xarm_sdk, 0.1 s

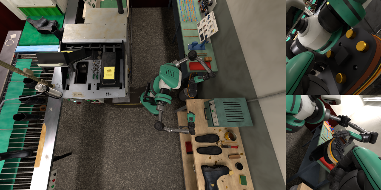R 339 -305 1223, 14 47 -87, -26 87 42, 0, tips 21 44 80, 18 48 125, 7 44 74, -10 40 66, -22 38 60. L 347 87 1213, 1 -15 -99, 99 12 -1, 80, tips 18 -2 125, 21 -97 126, 5 -97 125, -13 -99 122, -28 -94 107. Base. Camera -119 -567 2448, -6 27 -96, 97 26 1
right.set_servo_cartesian([339.4, -305.3, 1223.2, 154.0, 14.2, -170.2])
right.set_gripper_position(0)
right.move_thumb(21.0, 43.9, 80.5)
right.move_index(17.5, 48.1, 124.7)
right.move_middle(6.5, 43.8, 74.1)
right.move_ring(-9.9, 40.5, 66.3)
right.move_little(-22.0, 38.4, 59.8)
left.set_servo_cartesian([346.7, 86.7, 1213.5, -179.6, 8.6, 96.8])
left.set_gripper_position(706)
left.move_thumb(17.9, -2.2, 125.0)
left.move_index(21.1, -96.6, 126.0)
left.move_middle(4.5, -97.1, 125.3)
left.move_ring(-12.9, -99.0, 121.8)
left.move_little(-27.9, -94.1, 107.4)
base.move(0.0, 0.0, 0.0)

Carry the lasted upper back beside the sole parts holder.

right.set_servo_cartesian([338.6, -305.4, 1223.5, 154.1, 14.3, -170.2])
right.move_thumb(21.6, 44.7, 80.8)
right.move_index(17.5, 48.1, 124.9)
right.move_middle(6.4, 43.3, 74.5)
right.move_ring(-9.9, 40.4, 66.2)
right.move_little(-22.0, 38.4, 59.7)
left.set_servo_cartesian([345.6, 87.1, 1218.7, -179.6, 8.7, 96.8])
left.set_gripper_position(574)
left.move_thumb(18.6, -56.2, 113.0)
left.move_index(20.7, -67.9, 126.3)
left.move_middle(4.4, -80.9, 124.3)
left.move_ring(-12.9, -92.1, 122.6)
left.move_little(-27.8, -94.3, 107.7)
base.move(-5.2, 46.4, -0.1)
